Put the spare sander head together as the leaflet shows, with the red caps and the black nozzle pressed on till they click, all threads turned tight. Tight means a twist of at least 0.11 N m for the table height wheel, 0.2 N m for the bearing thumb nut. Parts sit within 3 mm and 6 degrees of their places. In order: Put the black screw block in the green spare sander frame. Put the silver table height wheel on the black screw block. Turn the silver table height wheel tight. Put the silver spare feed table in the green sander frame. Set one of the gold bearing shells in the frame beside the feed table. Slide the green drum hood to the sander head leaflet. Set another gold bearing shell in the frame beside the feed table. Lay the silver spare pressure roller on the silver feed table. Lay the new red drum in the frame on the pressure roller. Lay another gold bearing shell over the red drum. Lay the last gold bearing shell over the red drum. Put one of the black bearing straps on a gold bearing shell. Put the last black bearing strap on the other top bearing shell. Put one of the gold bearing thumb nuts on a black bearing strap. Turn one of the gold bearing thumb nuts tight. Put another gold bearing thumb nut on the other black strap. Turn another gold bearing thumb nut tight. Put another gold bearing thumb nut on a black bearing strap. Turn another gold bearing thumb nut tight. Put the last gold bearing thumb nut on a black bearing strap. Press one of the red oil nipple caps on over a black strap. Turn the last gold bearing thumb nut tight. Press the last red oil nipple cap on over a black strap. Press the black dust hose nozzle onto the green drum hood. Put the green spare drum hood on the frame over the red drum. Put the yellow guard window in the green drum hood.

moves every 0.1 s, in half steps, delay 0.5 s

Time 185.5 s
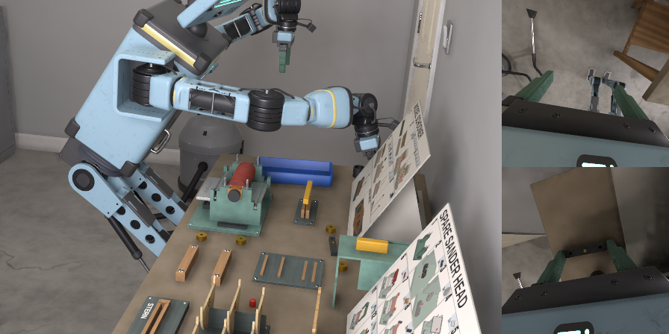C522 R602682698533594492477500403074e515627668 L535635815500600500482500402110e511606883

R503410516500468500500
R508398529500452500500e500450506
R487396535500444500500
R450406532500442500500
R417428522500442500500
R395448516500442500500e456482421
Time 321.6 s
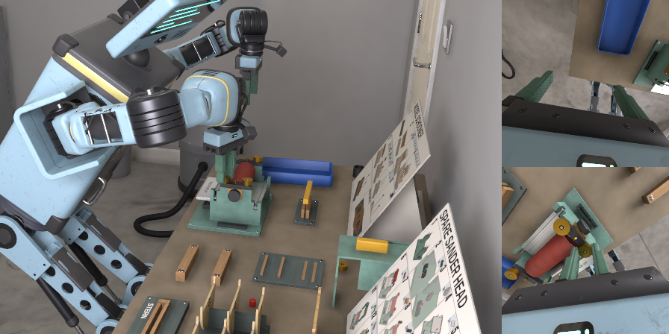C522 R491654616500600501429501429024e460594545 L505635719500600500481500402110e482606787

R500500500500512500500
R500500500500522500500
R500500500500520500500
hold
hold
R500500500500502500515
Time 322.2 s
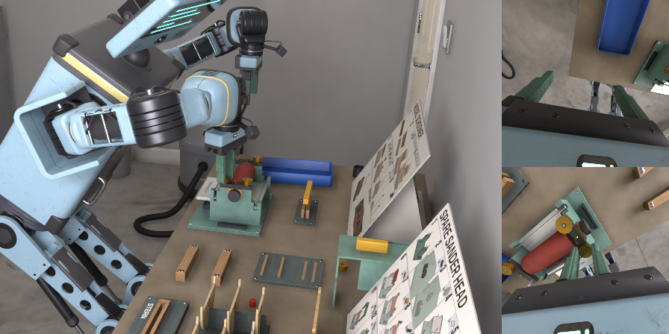C522 R491654616500600501444501417023e460594545 L505635719500600500481500402110e482606787

R500500500500502500509
hold
hold
hold
hold
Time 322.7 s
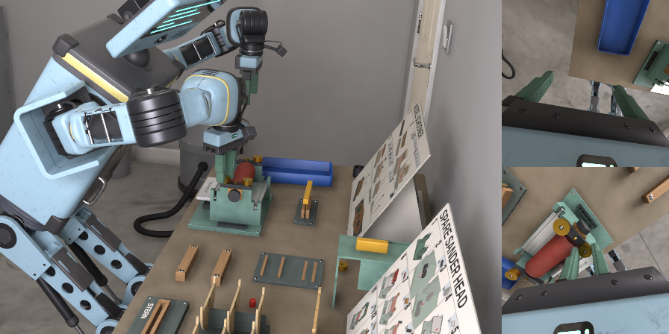C522 R491654616500600501438501421023e460594545 L505635719500600500481500402110e482606787

R500474498
R497446488
R485440455
R472446420
R465452400
R462458399e410512443
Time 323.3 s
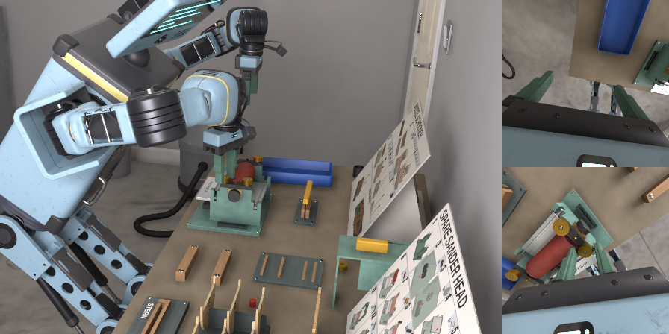C522 R491652616500600501438501422032e460593545 L505635719500600500481500402110e482606787

R465468406498500502500e416514452
R470476416
R477490434
R484500453498502500500
R492502477
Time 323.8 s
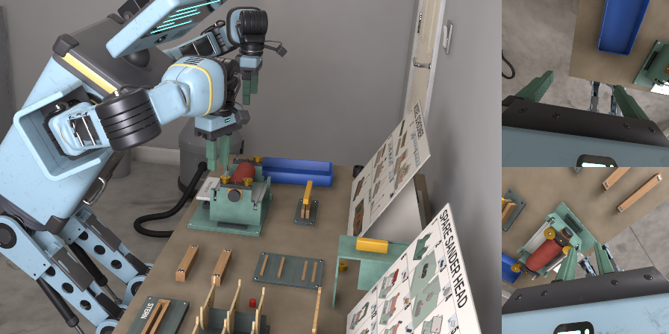C522 R484638595501600502438502422032e441594531 L505635719500600500481500402110e482606787

R498500494498500500500
hold
hold
hold
B500498500
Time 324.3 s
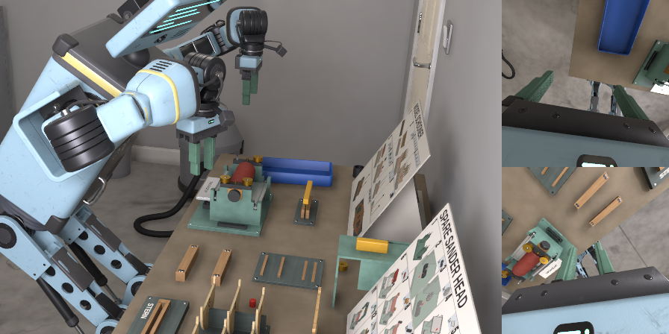C522 R479635580500600501437501422032e428599524 L505635719500600500481500402110e482606787

B501495500
B502492500
B504488500
B505485500
B505482500
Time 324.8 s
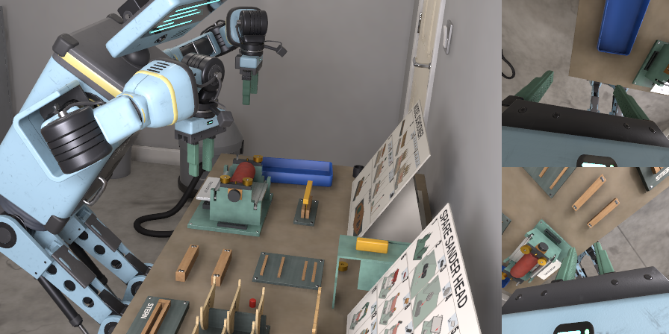C522 R479635580500600500437500422032e428599524 L505635719500600500481500402110e482606787

B505478500
B506475500
B507473500
B508471500
B508469500
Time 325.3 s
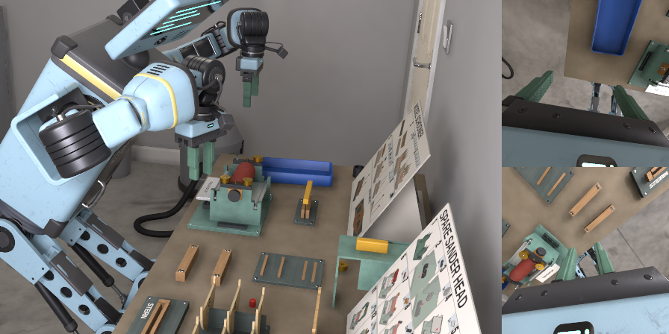C522 R479635573500600500437500422032e429599517 L506635712500600500481500402110e483606780

B509467500
R500500498 B509465500
B510463500
B510463500
B510462500
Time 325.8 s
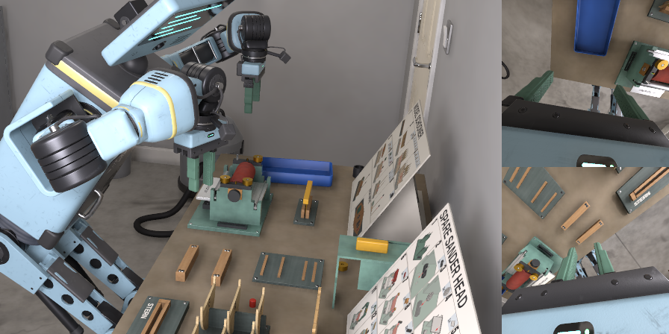C522 R481635557500600500437500422032e430599501 L507635696500600500481500402110e484606764

B510461500
B510461500
B510462500
B510462500
B510463500
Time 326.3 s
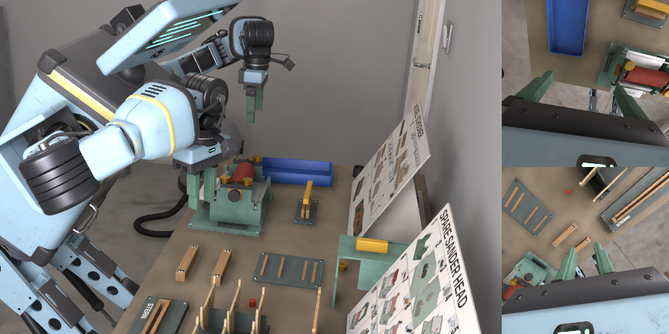C522 R482635536500600500437500422032e432599481 L508635676500600500481500402110e485606744

B510464500
B509465500
B509467500
B508469500
B508471500
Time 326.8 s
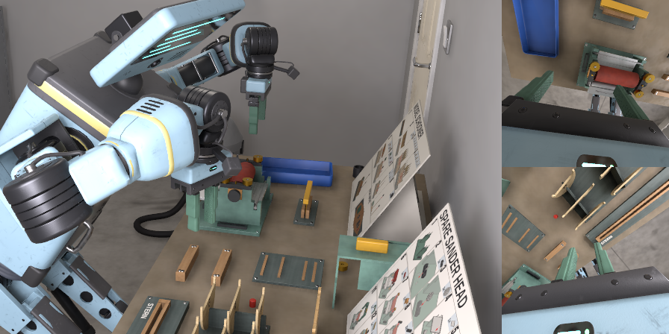C522 R484635514500600500437500422032e433599459 L510635654500600500481500402110e487606722

B507474500
B506476500
B505479500
B505482500
B504485500
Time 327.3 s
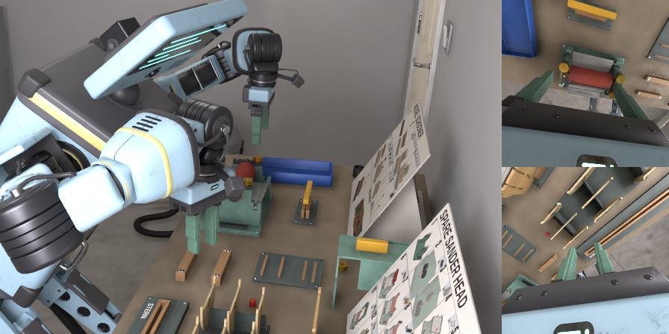C522 R485635496500600500437500422032e435599441 L511635636500600500481500402110e488606704

B503488500
B502492500
B501496500
hold
hold
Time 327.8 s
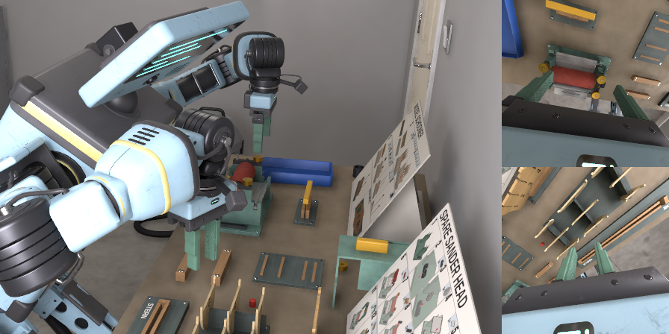C522 R486635484500600500437500422032e435599429 L512635624500600500481500402110e489606692

hold
hold
L518518477500496500460
L538536451500494500460
L557552430500490500460
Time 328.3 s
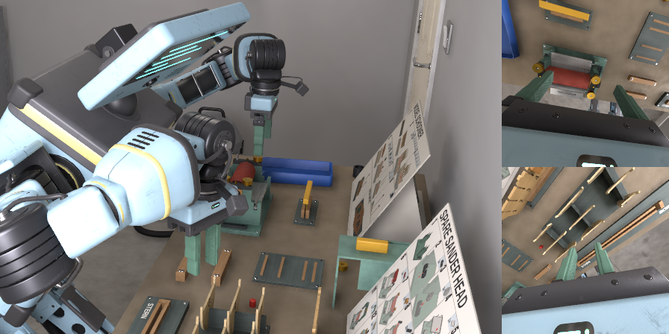C522 R486635483500600500437500422032e436599427 L512635622500600500481500402110e489606690

L568562419500488500460
L572566412500488500463e560512423
L570566411500488498500
L570564413500488498500
L572566412498488498500
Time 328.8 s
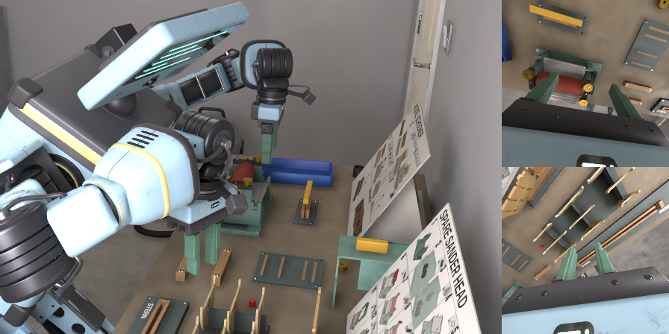C522 R486635483500600500437500422032e436599427 L520642613500600500486500401077e497607683

L574566412498486498500
L572566412498488498500
L566562417500488498500
L559554425500490498500
L546542442498492498500
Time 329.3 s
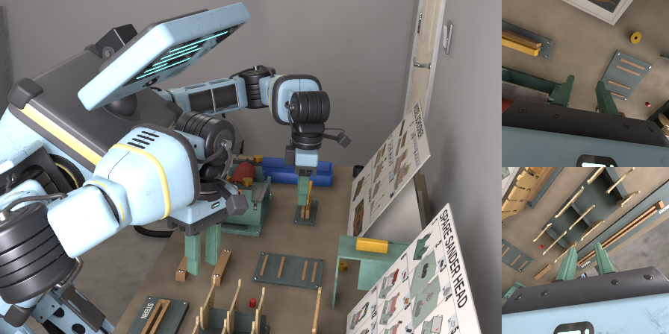C522 R486635482500600500437500422032e436599427 L541661587499600500498500400040e512612660

L533530461498494498500
L519514481
L506504494
hold
hold
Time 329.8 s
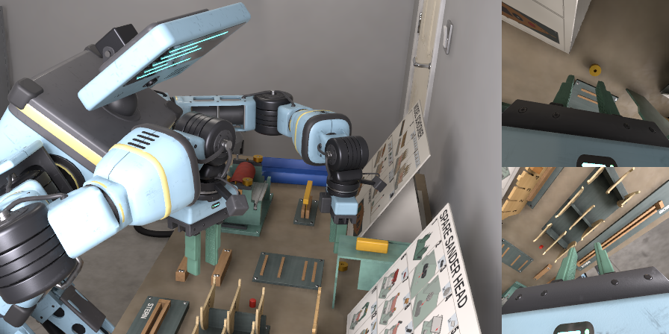C522 R486635482500600500437500422032e436599427 L556675569499600500507500400040e519620636

L498512504
L497522508502500500500
L497526508
L500522502
L500514500
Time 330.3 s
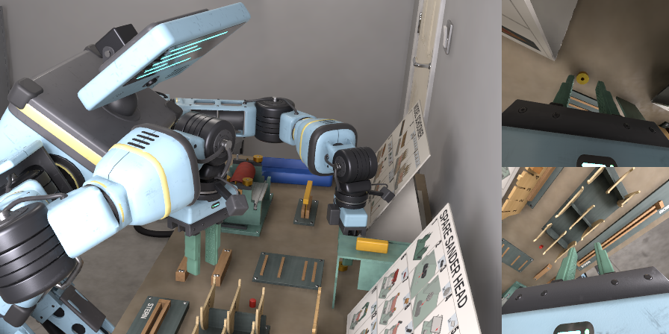C522 R486635482500600500437500422032e436599427 L558677567500600500508500400040e519621633

hold
hold
hold
L500500500500500500492
hold
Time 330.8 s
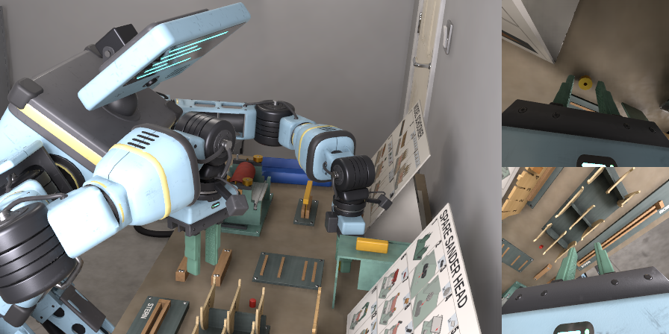C522 R486635482500600500437500422032e436599427 L558682568500600501508501400040e519624633

L500500500500500500492
L500500500500500500492
hold
L500500500500500500492
hold
L500500500500500500492
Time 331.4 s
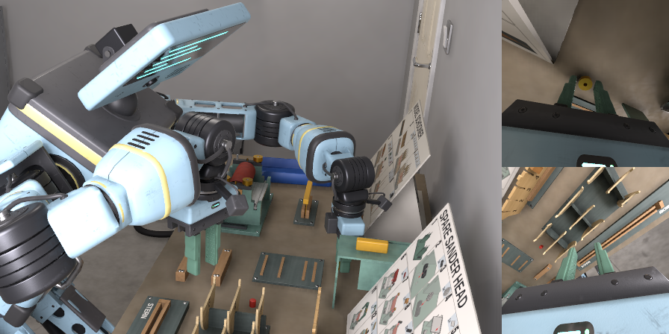C522 R486635482500600500437500422032e436599427 L558682568500600501508501400031e519624634

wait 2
R512504471500494500497 L496470506e499478510
R526508442498488498500 L489442515
R534514415498484498500 L471426536
R541524401498480498500 L450426560
R544534396498478498500 L443426574
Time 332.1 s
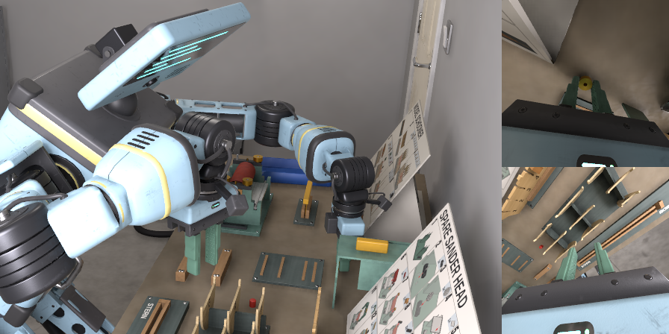C522 R486635482500600500437500422032e436599427 L558682568500600501508501400023e519624634

R544542396498476498500 L440430579
R543554403498476496500 L438432579
R539568407496476496500e490522495 L436432581
R534582421496478496500e494520496 L434436581
R529592434498478496500e496522496 L434438583e452474580
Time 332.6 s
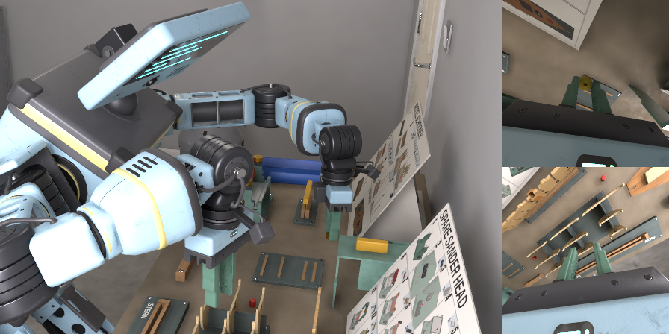C522 R497641457502600500452501412029e430606424 L546662582501600500508500400023e516614649

R521594452498478496500 L434440585e447476576
R512588471500480496500 L434442583e445482570
R507572485500486496500 L438450579e444486562
R504552494498490498500 L445460570
R504526500 L458476555
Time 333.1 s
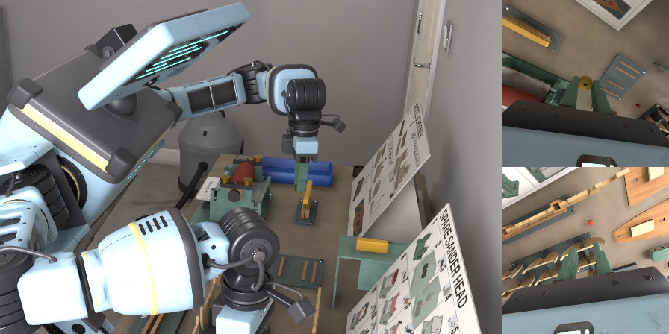C522 R506660437504600499470500405029e428613423 L530647601501600500508500400023e505607672

R502510502 L471492538
R500502500500500498500 L485498519
L494498506
hold
hold
